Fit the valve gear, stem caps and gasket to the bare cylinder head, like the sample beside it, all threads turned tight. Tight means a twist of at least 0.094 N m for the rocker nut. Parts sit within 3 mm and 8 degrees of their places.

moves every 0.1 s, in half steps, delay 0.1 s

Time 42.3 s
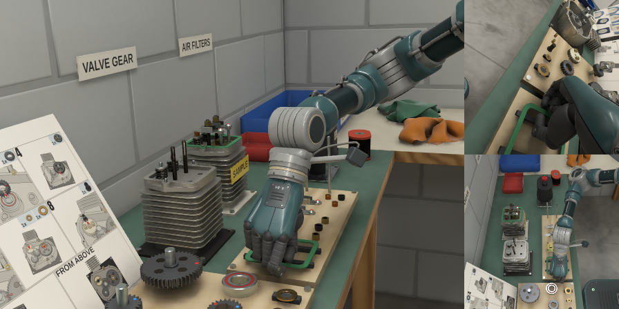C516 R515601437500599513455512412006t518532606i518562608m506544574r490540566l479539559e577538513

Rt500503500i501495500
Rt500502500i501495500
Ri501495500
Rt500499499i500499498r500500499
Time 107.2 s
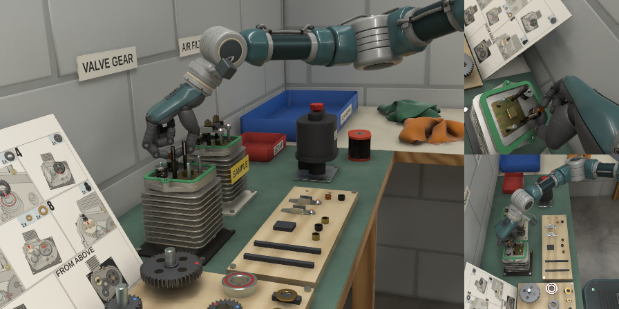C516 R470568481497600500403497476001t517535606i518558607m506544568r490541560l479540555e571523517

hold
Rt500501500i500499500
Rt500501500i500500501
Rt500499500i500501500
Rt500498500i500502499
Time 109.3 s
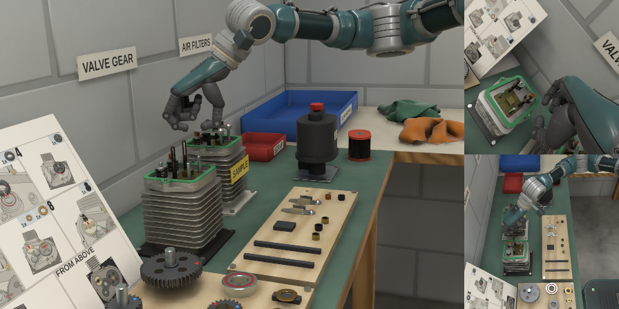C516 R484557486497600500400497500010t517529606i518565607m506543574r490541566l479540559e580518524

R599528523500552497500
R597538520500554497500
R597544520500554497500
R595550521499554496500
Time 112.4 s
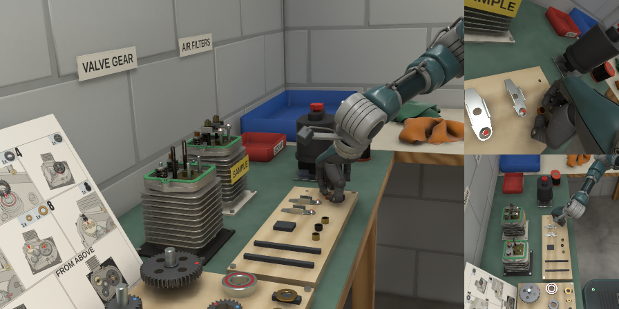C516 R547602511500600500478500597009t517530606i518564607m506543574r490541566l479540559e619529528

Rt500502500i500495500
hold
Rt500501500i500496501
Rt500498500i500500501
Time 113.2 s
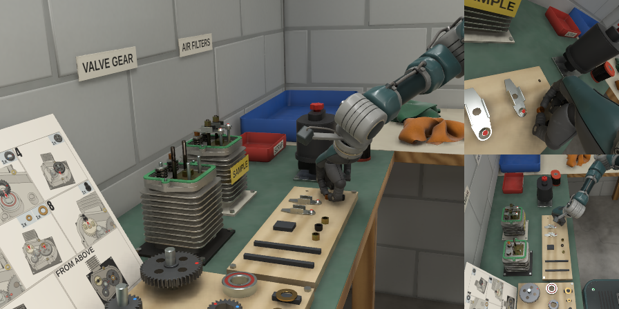C516 R547602511500600500478500597001t518534606i518558607m506543572r490541564l479540558e620529528

Rm500500497r500500497l501500498
Ri500497500m500500497l501501498
Rm500500497r500500497l500501498
Rm500500497l500500498
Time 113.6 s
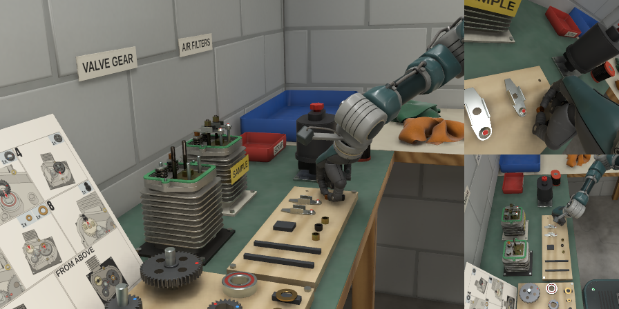C516 R547602511500600500478500597001t518535605i519557607m506543568r490540561l479540555e620529528

R498494497500498500500t500503499m500500497r500501497l500500498
R493480493500494500500
R471462483500484500500m500501499l500501499
R446448472501468502500t500502500m500501500
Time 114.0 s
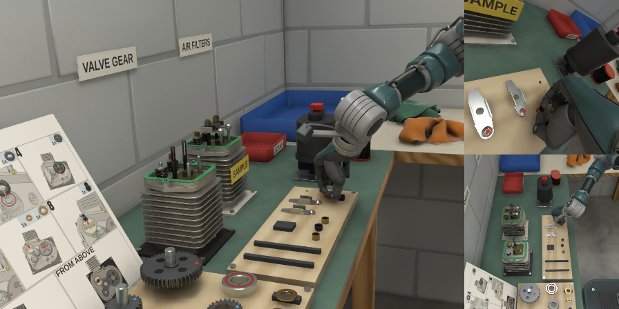C516 R546600511500600500475500597001t518535606i518557608m506543565r490541558l479540553e619528528

R424440461501456502500m500501502r500500501l500500501
R419436457501452502500m500500502
R415436455501450502500m500500502r500500502l501499502
R416434456501450502500e453484503
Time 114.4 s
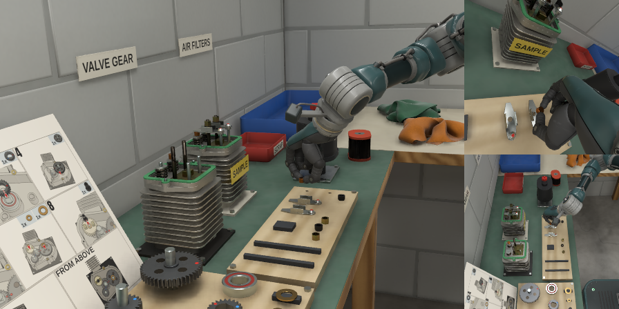C516 R530588503500600501447499585001t517534606i518557608m506544567r490541559l478541554e613528528

R416434456500450503500e450480501
R416434456500450503500e451482500
R417434455500450503500e449482497
R417432455501450502500
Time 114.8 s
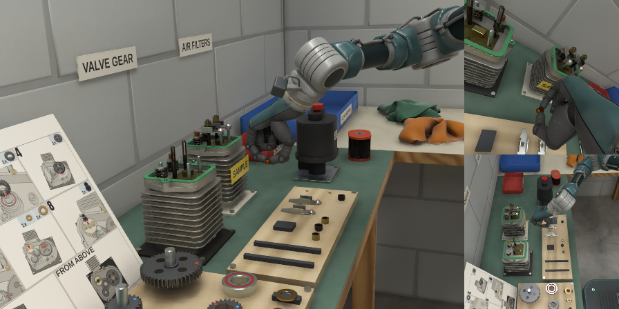C516 R515576496499600500423499564001t517534606i518557608m506544567r490541560l479540555e602525528

R417434455501450502500
R416436456500450503500
R416442456500450503500
R415450455501450504500
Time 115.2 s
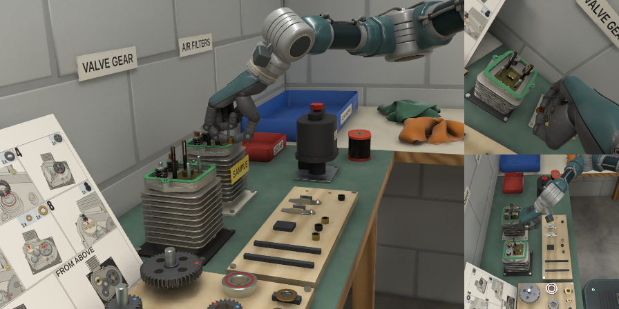C516 R495561486498600500404498528001t517534606i518557608m506544567r490541560l479540555e589521527

R415462455501452504500
R416476456501456502500t500503499
R420492458501458502500t500504498i501496498m500500499r500500499l500501499e435490467
R425506459500462503500r500501498
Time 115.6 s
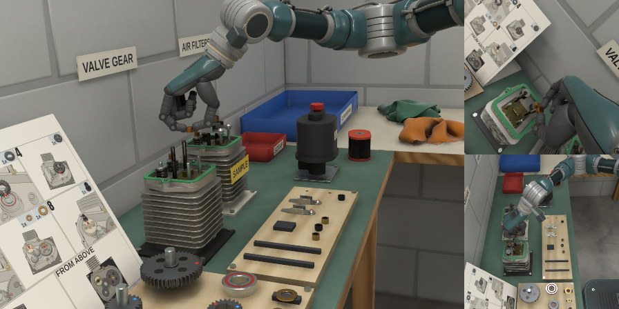C516 R477555477497600500400497495001t517534606i518557608m506544567r490541560l479540555e575518521

R441522468500470503500m500500498l500501498
R466538480501482502500r499501498
R486544490501492502500
R498540494t501503499
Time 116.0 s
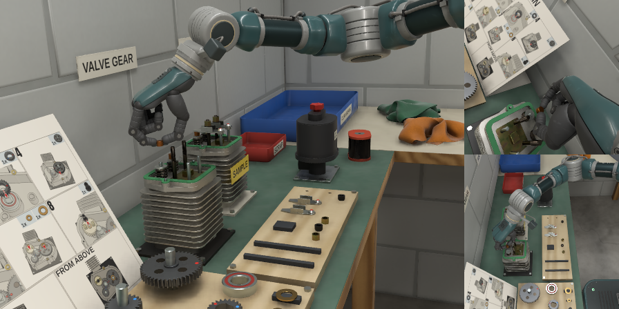C516 R466559472497600499403497477001t517535606i519557608m506544565r490542558l479541553e565519514

R500528497t501502500i500498499m500500501r500500501l500500501
R502514499l500499501
R502502499m500500502r500499502l501499502
hold
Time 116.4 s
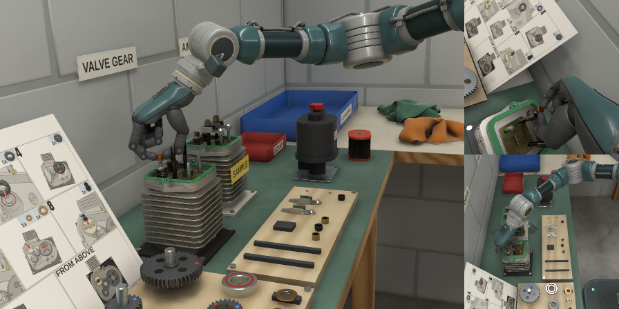C516 R466565472496600499403496476001t518534607i518557608m506544566r490542559l478541553e565522513

hold
hold
R500504497504500499500
R502510499506500498500
R502510499
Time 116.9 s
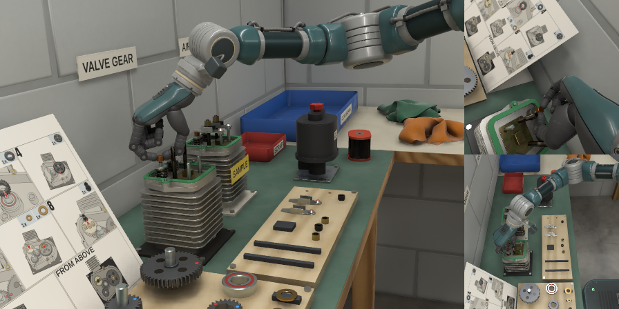C516 R466566472497600501403497476001t518534607i518557608m506544567r490541560l479540554e565522513

R502510499
hold
hold
hold
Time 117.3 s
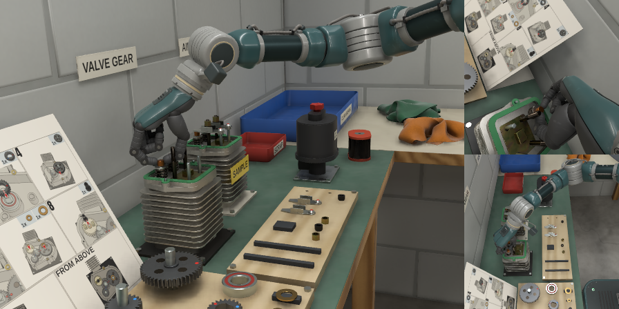C516 R466568472497600502403498476001t518534607i518557608m506544567r490541560l479540554e565523513

Rt500501499i500499499
Rt500501500i500499500
Rt500499500i500501500
Rt500498500i500502500
Rt500497500i500503500
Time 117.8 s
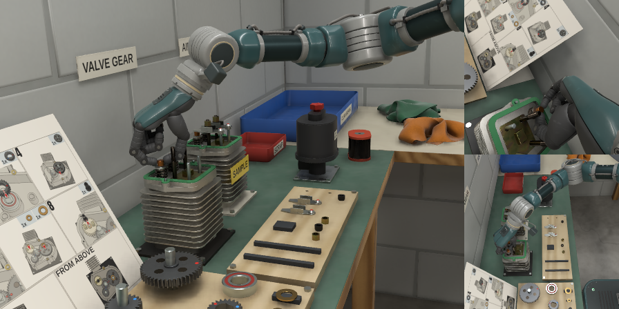C516 R466568472497600502403498476002t518534607i518558608m506544567r490541560l479540554e565523513

Rt500496500
Rt500494501i499506500m500500503r500500502l500500502
Rt500494501m500499505l500499503
Rt499496500m500500505r500500503l500498503
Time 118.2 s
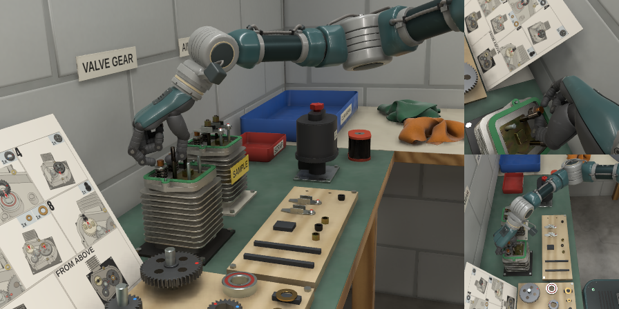C516 R466568472497600502403498476007t518530607i518560608m506544567r490541560l479540555e565523513

Rt499498499m500500504l500499503
Rr500500502
Rr500500502
R500490497t499500500
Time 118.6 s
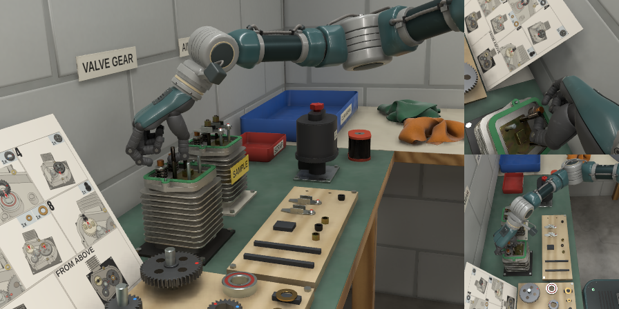C516 R466568472497600502403498476014t517526606i517565608m506544574r490541564l478539559e565523513

R500478497t499501500r500499501
R500460497r500499501
R503448498
R514444502501496502500t500501500
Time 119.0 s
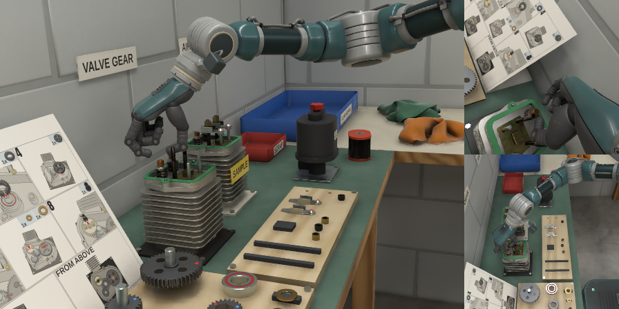C516 R466564472497600502403498476013t517527606i517565608m506544574r490541565l478539559e564521513

R531454513504490502500t501502500e522476524
R540466519504486502500e532482529
R538482515504488502500e532490524
R525492507503492500500e520494515
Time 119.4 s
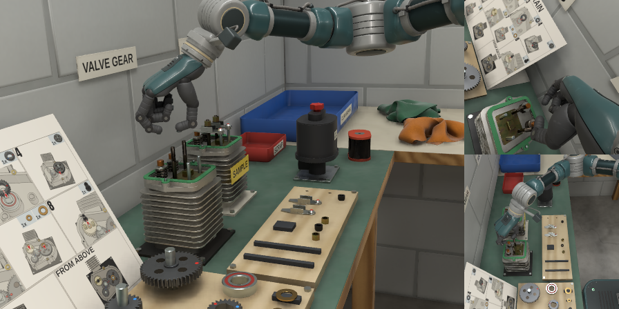C516 R471554475495600504405497470011t517528606i517565608m506544574r490540566l478539559e568516518

R510498500
R503500498
R502500496500500500500
hold
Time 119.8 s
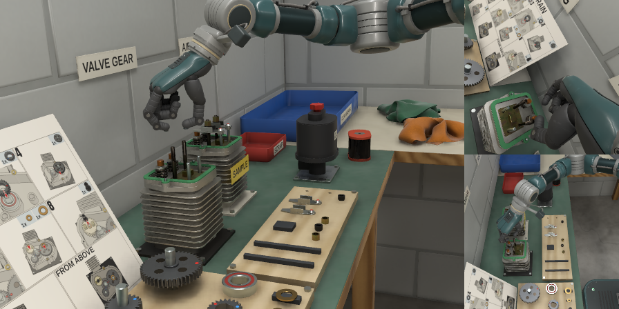C516 R473553476495600505406497467011t518529606i517565608m506544574r490540566l478539559e571515520

Rt500500501i500501502
Rt500494509i498509511
Rt500480517i497524517
Rt500467516i498532513
Rt499471509i500526505
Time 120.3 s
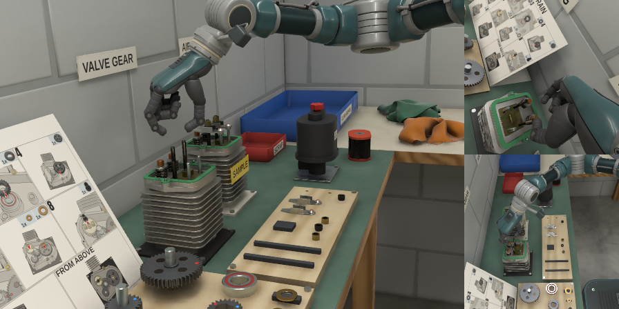C516 R474553476495600504406497467017t518525612i516571616m506544574r490540566l478539559e571516520

Rt498478500
Ri501507498
hold
Rt499498499i500503499
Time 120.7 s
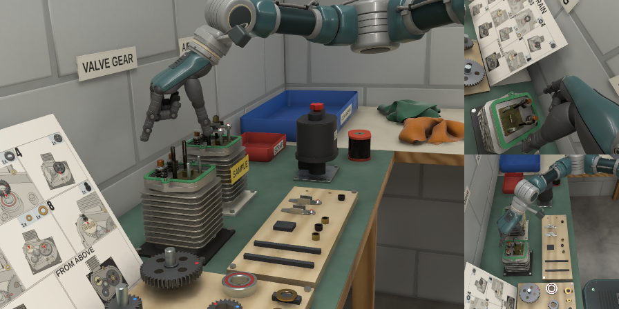C516 R474553476495600504406497467067t516491624i515602625m506544574r490540566l478539559e571516520

hold
hold
hold
R516496506501494502500t500511502i500495502
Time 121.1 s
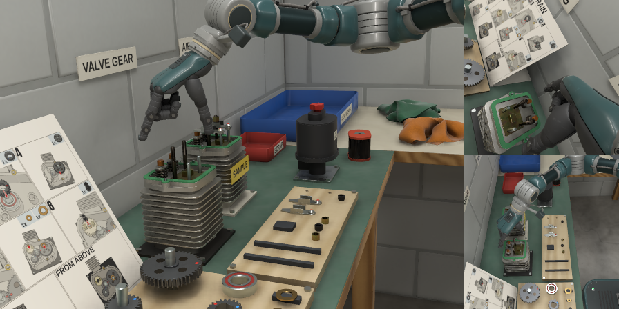C516 R474553476495600504406497467072t515488623i515606624m506544574r490540566l478539559e571516520

R535492515505488504500t500517502i500489502
R561492528507482507500t500516501i500489501
R578494535509476506500t500511500i500488500
R586502540509472506500t500510500i500489500
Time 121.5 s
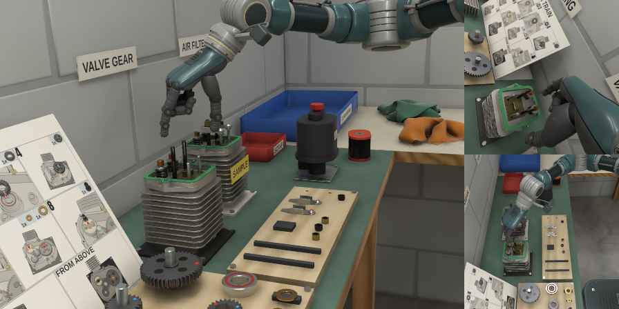C516 R482552480491599507409495458050t515504625i515594625m506544574r490540566l478539559e578515524

R586510540510470508500t500513500i500488500
R584522539510470508500t500514500i500488500
R582530538509470506500t500510500i500488500
R578538535509472506500t500508500i500488500
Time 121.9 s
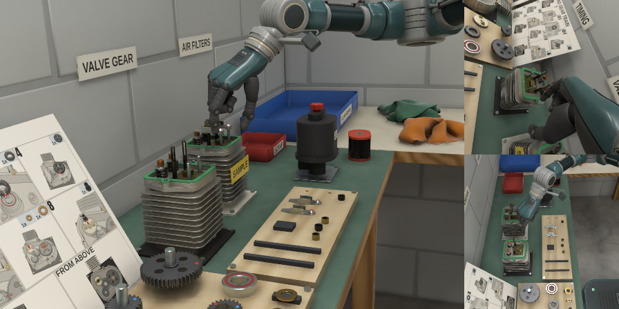C516 R499555490484598512421494439028t515519625i515579625m506544574r490540566l478539559e598514531

R575546533510472508500t500499500i500498500
R571552531509472506500t500505499i500494499m500500498r500500498l501501499
R565556530509472506500t500502500i500496500m500500501r500500501l501500501
R561558528509474506500t500503499i500496499m500500501r500500501l501500500
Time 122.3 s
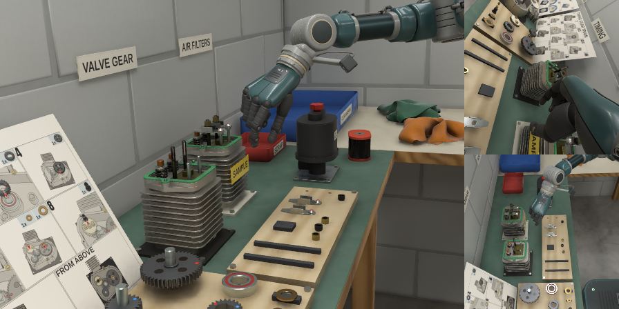C516 R514565497476596515435495424019t515523624i515571625m507544573r490540565l479539559e615513533

R558562528510474508500t500506499i500494499m500500498r500500498l500500498
R557564526510474508500t500501500i500499500m499500500r500500501l500500501
R554564525509474506500t500504500i500496500m500500499r500500499l500500499
R550566523509474506500t500498501i500502501m500500502r500500502l500500502
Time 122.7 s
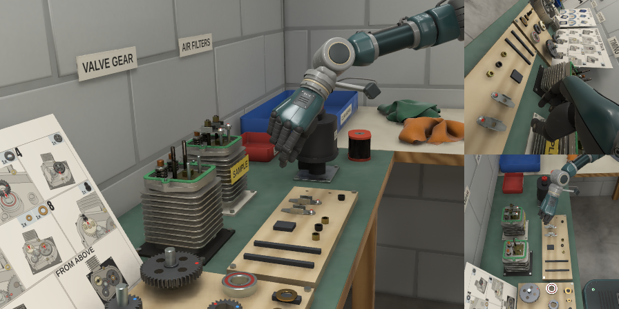C516 R526578503469594516450498413013t515527624i516567625m506543573r490540565l479539559e627512532

R545564520507478507500
R531554513505486504500r500500501l500500501
R513540505e497504500
R502522499t500499500
